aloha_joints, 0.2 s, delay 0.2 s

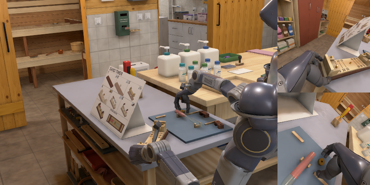R joints 46 68 -24 25 34 -55 -18, 625 -605 834, 0 1 -100, 93 -36 0, 51, tips 15 9 125, 24 77 126, 7 73 126, -10 40 66, -21 39 59. L joints 8 25 -42 83 16 -43 64, 571 -72 827, 16 -75 -64, -98 -20 0, 35, tips 16 -13 124, 16 -80 126, 6 -45 63, -10 -42 56, -22 -42 51. Torso joints 527. Base. Camera -52 979 1494, 49 -82 -31, -86 -50 -5
[0.138, 0.431, -0.725, 1.455, 0.274, -0.744, 1.117, 0.36, 0.016, -0.013, 0.124, 0.016, -0.080, 0.126, 0.006, -0.045, 0.063, -0.010, -0.042, 0.056, -0.022, -0.042, 0.051, 0.797, 1.192, -0.426, 0.428, 0.585, -0.967, -0.311, 0.53, 0.015, 0.009, 0.125, 0.024, 0.077, 0.126, 0.007, 0.073, 0.126, -0.010, 0.040, 0.066, -0.021, 0.039, 0.059, 0.527, 0.000, 0.000, 0.000]

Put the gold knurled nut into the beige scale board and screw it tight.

[0.135, 0.434, -0.725, 1.451, 0.273, -0.744, 1.120, 0.21, 0.016, -0.034, 0.121, 0.017, -0.059, 0.122, 0.006, -0.045, 0.063, -0.011, -0.043, 0.056, -0.022, -0.042, 0.051, 0.795, 1.185, -0.425, 0.422, 0.587, -0.953, -0.316, 0.37, 0.015, 0.015, 0.125, 0.024, 0.067, 0.126, 0.007, 0.062, 0.126, -0.010, 0.040, 0.066, -0.021, 0.039, 0.060, 0.526, 0.000, 0.000, 0.000]
